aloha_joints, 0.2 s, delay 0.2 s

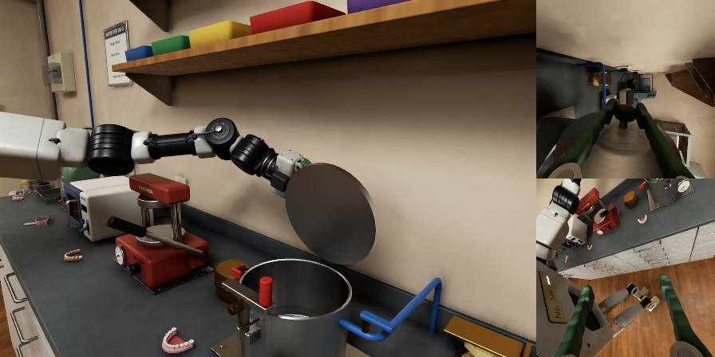R joints 122 69 -40 144 -69 44 -29, 335 -195 1275, 8 67 -74, 70 -57 -44, 124. L joints 105 24 -51 36 -41 8 -54, 965 259 1169, 77 -55 -31, 11 -37 92, 37. Torso joints 464. Camera 812 -375 1358, 0 98 -21, 100 0 1
[1.834, 0.423, -0.884, 0.621, -0.715, 0.147, -0.939, 0.29, 2.132, 1.197, -0.702, 2.513, -1.200, 0.761, -0.506, 1.00, 0.464]

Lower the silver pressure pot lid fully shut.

[1.848, 0.465, -0.970, 0.728, -0.747, 0.180, -1.088, 0.00, 2.134, 1.195, -0.702, 2.513, -1.201, 0.760, -0.505, 1.00, 0.464]
